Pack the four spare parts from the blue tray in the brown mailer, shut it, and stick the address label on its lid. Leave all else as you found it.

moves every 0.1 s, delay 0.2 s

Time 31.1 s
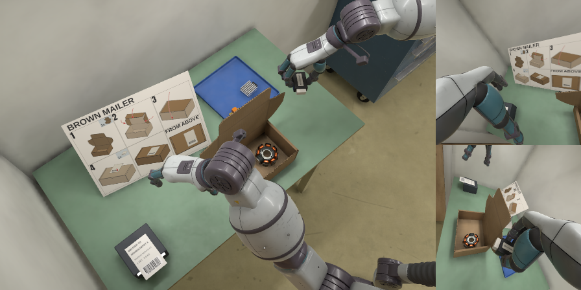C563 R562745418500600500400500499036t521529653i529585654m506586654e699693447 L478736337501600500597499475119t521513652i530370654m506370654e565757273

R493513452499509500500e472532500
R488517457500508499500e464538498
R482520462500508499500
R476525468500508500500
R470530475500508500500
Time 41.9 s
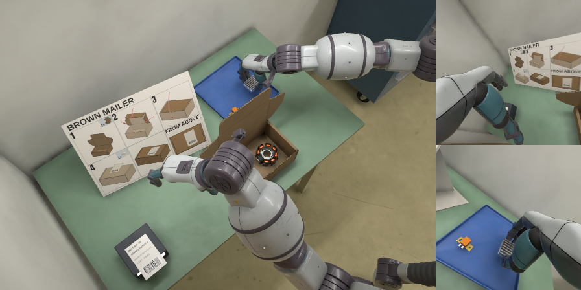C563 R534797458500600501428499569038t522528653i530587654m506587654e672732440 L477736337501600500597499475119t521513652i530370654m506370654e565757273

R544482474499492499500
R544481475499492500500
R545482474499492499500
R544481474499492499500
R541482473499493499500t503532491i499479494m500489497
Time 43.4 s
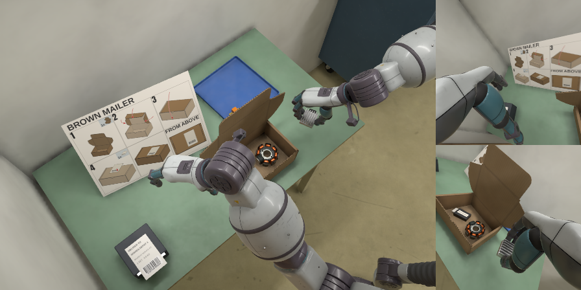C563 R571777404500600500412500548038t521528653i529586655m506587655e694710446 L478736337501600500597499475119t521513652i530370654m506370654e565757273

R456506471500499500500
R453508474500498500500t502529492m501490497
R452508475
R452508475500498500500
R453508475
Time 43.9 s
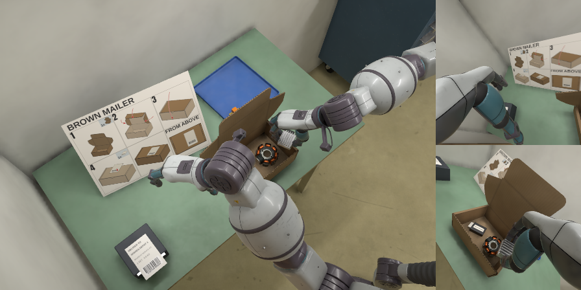C563 R549781388501600500411501546038t521528653i530586655m506587655e667739437 L477736337501600500597499475119t521513652i530370654m506370654e565757273

R455507476501499501500e454521477
R459507478501499501500
R469505484
R481504490500499501500
R491501496
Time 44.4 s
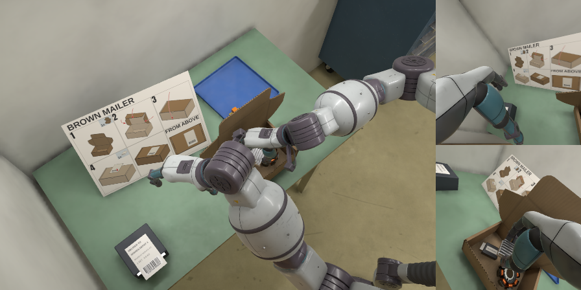C563 R524785375501600500410501544038t521528653i530586655m506587655e644750425 L477736337501600500597499475119t521513652i530370654m506370654e565757273

hold
hold
hold
R500506500
R499514500
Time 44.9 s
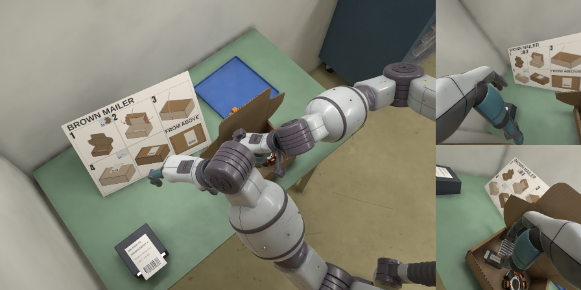C563 R522785374500600500410500543038t521528653i530586655m506587655e642751424 L478736337501600500597499475119t521513652i530370654m506370654e565757273

R500526500
R499534501
R500536501
R500531500e506508497
R500522500
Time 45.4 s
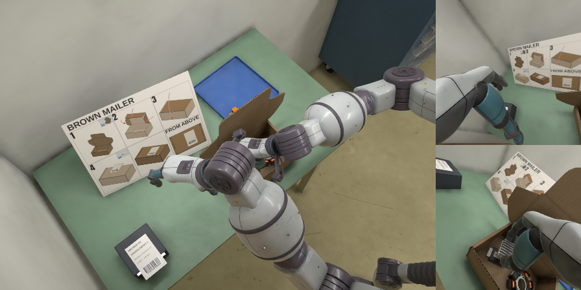C563 R521799374501600500410501543038t521528653i530586655m506587655e645756422 L478736337501600500597499475119t521513652i530370654m506370654e565757273

R500513500
R500506500
R501504500500499500500
R500504500t503528492
hold
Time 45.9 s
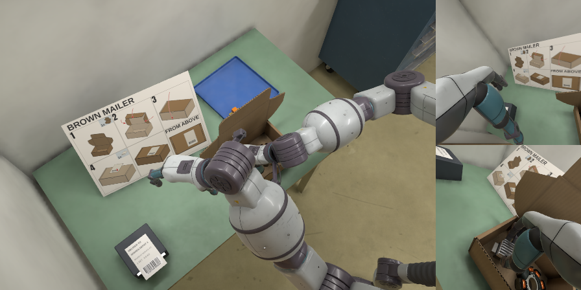C563 R521805374500600500410500543038t521528653i530586655m506587654e646757421 L478736337501600500597499475119t521513652i530370654m506370654e565757273

Rt502522495i500486496m500493498
R500504500500501499500t501508499i500495499m500498500
Rt499500500i500501500m500501500
Rt500500499
R500502500t500500499i500501500m500501500
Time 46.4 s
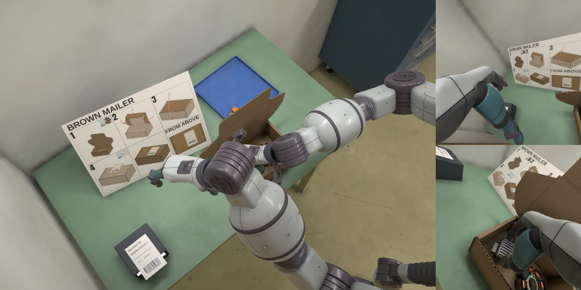C563 R521805374500600501410500543040t522527653i530586654m506587654e646757421 L478736337501600500597499475119t521513652i530370654m506370654e565757273

R500494500t501500500i500501500m500501500
R500484500t500498500i500503500m500503500
R500468500t500495501i500507500m500506500
R503457501500499500500t500493500i500508500m500508500e495483510
R513457506500497500500t500495500
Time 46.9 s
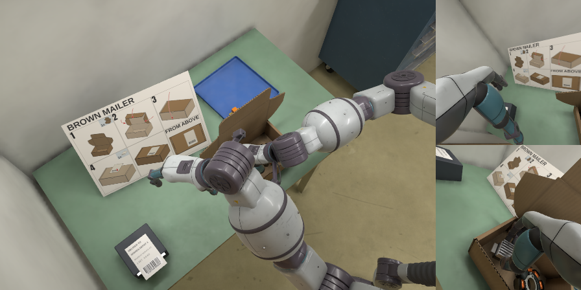C563 R521799374500600500410500544048t521523653i530592655m506592655e645756422 L477736337501600500597499475119t521513652i530370654m506370654e565757273

R525462512500496499500t500498500
R535467518499495499500
R540468521499494500500
R543470521500493500500
R543470521500493499500
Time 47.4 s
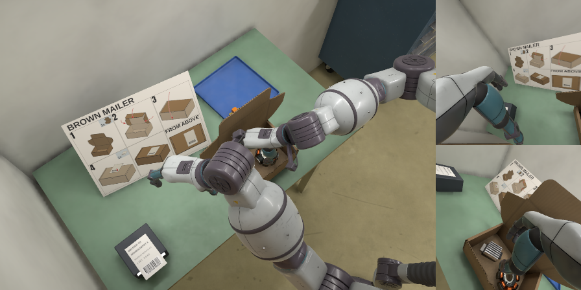C563 R532780380500600500407500537059t521518653i530597655m506598655e657743433 L477736337501600500597499475119t521513652i530370654m506370654e565757273

R542471521499493499500e547453524
R541470521499493499500e549447522
R541470523499493499500
R538472525499493499500
R529475529499493499500
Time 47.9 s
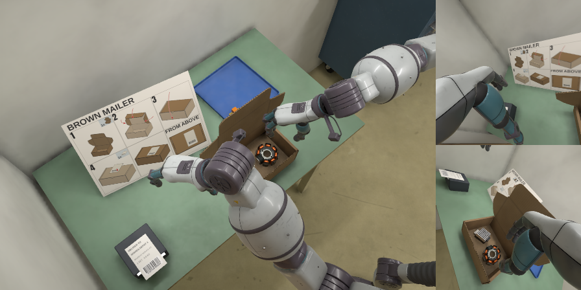C563 R555764391499600501403499525059t521518653i530597655m506598655e682718445 L477736337501600500597499475119t521513652i530370654m506370654e565757273

R519479535499492499500
R506483542499491499500
R496487548499491500500
R490490552499490500500
R486492552500490500500
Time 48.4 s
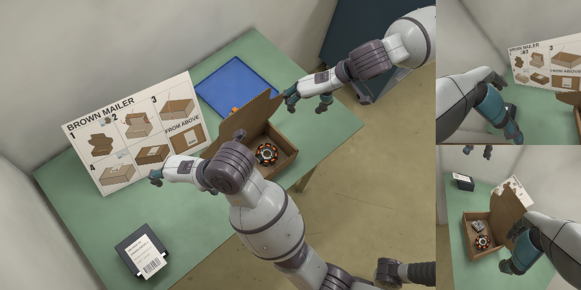C563 R565753409500600500401500510059t521518653i530597655m506598655e700693447 L478736336501600500597499475119t521513652i530370654m506370654e565757273

R482498546500489500500
R479507538500488500500
R474517528501486500500
R469524519501485500500
R465532510501484500500e459546495
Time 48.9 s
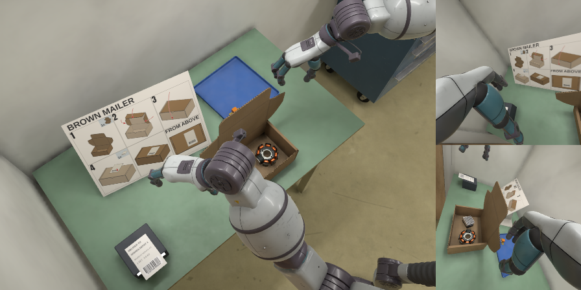C563 R557752433500600499401500489059t521518653i530597655m506598655e693702447 L478736337501600500597499475119t521513652i530370654m506370654e565757273

R462538504501483500500e455543492
R462540501501483500500
R462541500501483500500
R461540500501483500500
R461540500501483500500
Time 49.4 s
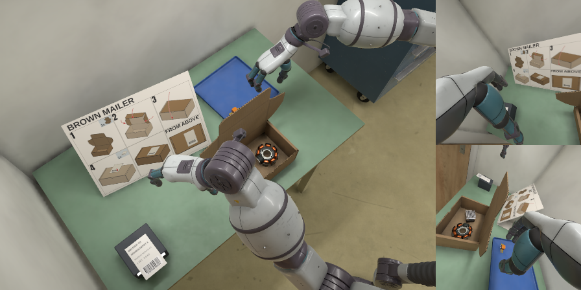C563 R535773437501600499410500456059t521518653i530597655m506598655e669725442 L478736337501600500597499475119t521513652i530370654m506370654e565757273

R463539501501483500500
R466536501501485500500
R474526500501489500500
R484517500502493500500
R493507501502497501500
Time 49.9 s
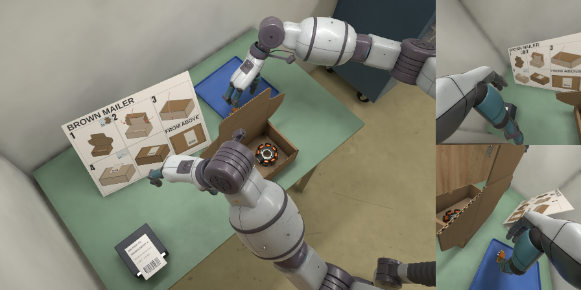C563 R518791436501600499426500433059t521518653i530597655m506598655e641738431 L477736337501600500597499475119t521513652i530370654m506370654e565757273

hold
hold
R501500501500500500500
hold
R499500500
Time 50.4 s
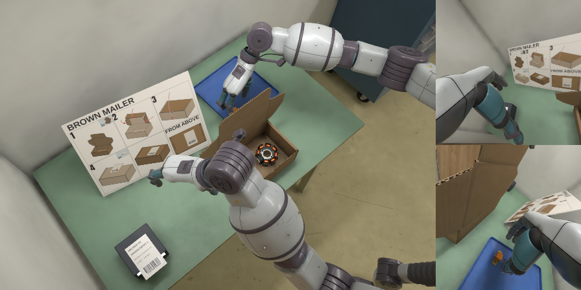C563 R515794437500600500429500430059t521518653i530597655m506598655e638738430 L478736337501600500597499475119t521514652i530370654m506370654e565757273

hold
hold
R500505500500502500500t500504500i500496500m500496500
R500511501500504500500i500498500m500499500
R499520501500505500500t501513499i500493499m500496499
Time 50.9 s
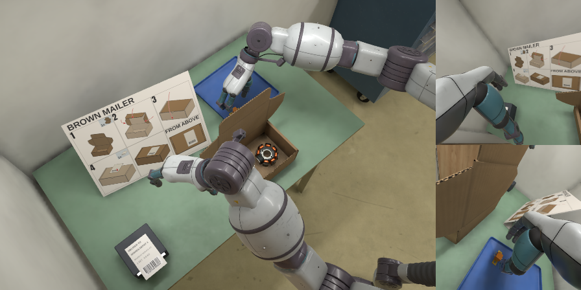C563 R515794437500600500429500430058t521519653i530597655m506597655e638738430 L478736337501600500597499475119t521513652i530370654m506370654e565757273

R499527501500506500500t500502500i500498500m500498500
R499529500t500505499i500495499m500496499e502509497
R499525500t499495500i500502500m500499500e500507497
R500520501e499506496
R500514500m500501501
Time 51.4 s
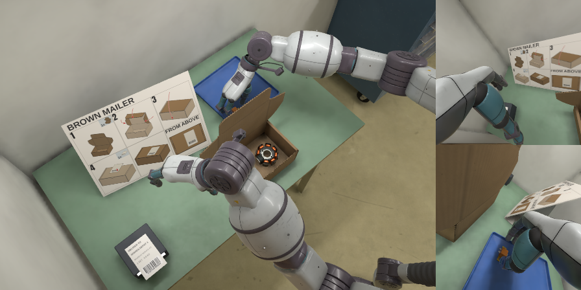C563 R515807437500600500423500436045t522527653i530591654m506592654e639743428 L478736337501600500597499475119t521513652i530370654m506370654e565757273

R501507500
R501503500
hold
hold
R499501500500501500500t500502501i500499501m500498500
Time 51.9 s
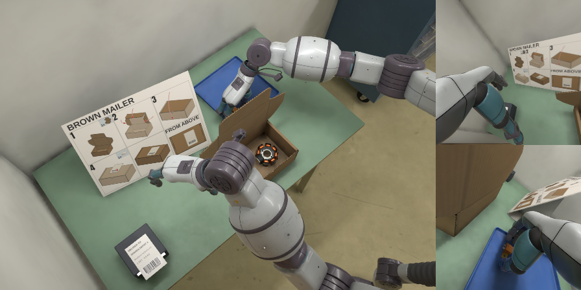C563 R515811437500600500423500436050t521523653i530593654m506593655e639744427 L478736337501600500597499475119t521513652i530370654m506370654e565757273

Rt500505501i500496501m500495500
R500501500t500509500i500492500m500492500
Rt500512500i500490500m500490500
Rt500512500i500489500m500489500
Rt500512500i500489500m500489500
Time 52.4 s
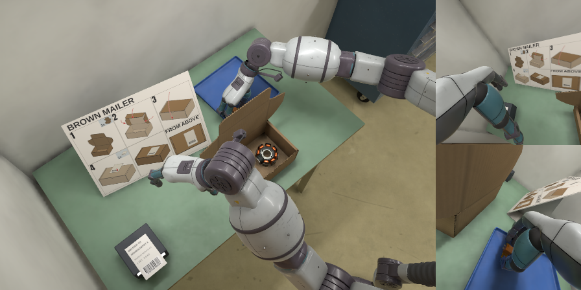C563 R515811437500600500423500437032t521531654i530584655m506583655e639744427 L478736337501600500597499475119t521513652i530370654m506370654e565757273

Rt500511499i500493499m500500499
R500501500t500500499i500494500
R500495500t501511497i500494498m500494498
R500486500t503523493i499486495m500488497
R500472499t504536487i499479491m500485495
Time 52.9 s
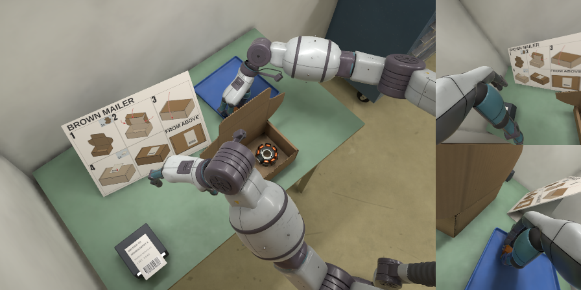C563 R515810437500600500423500437026t520533654i530577656m506581655e639744427 L478736337501600500597499475119t521513652i530370654m506370654e565757273

R501462497500501500500t505538486i499477491m501486495
R502456491500504500500
R503453487500507500500t506527489i499477491m500495498
R503450485499508500500t506526490e515482514
R504449484499508500500t505523491i499478491m500496498e513480513
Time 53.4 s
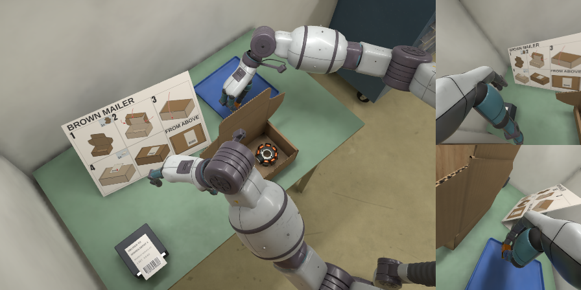C563 R515788433500600501418500442008t519545651i529576655m506570652e644738432 L478736337501600500597499475119t521513652i530370654m506370654e565757273

R504449483499508500500t505521492i500481493m501497499
R504450483499509500500t505519493i500482493m501498499
R504450484499509500500t505518494i500483494
R504449483499509500500t505516495m500498499
R504449484500508500500
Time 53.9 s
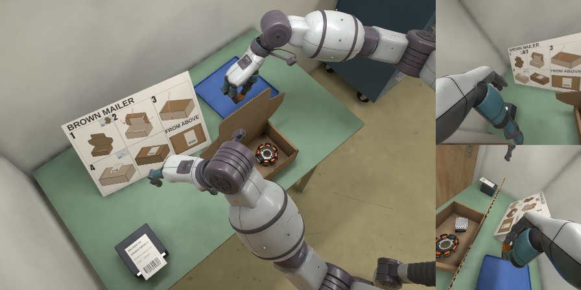C563 R518760424500600500410500456009t520545651i530576655m506570652e650728438 L478736337501600500597499475119t521513652i530370654m506370654e565757273

R504450483500508500500t504516495
R504450483499509500500t504516495i499484494e497482505
R504452482499509500500e495482504
R506460478500508499500
R508469474500507500500
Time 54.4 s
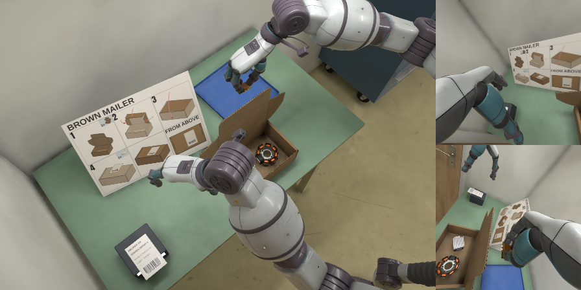C563 R520734415500600500404500472009t520544652i530576655m506570652e649720441 L478736337501600500597499475119t521513652i530370654m506370654e565757273

R510482468500507500500
R512492463500506500500
R514504456499505500500
R516511453499505499500
R516515453500506499500
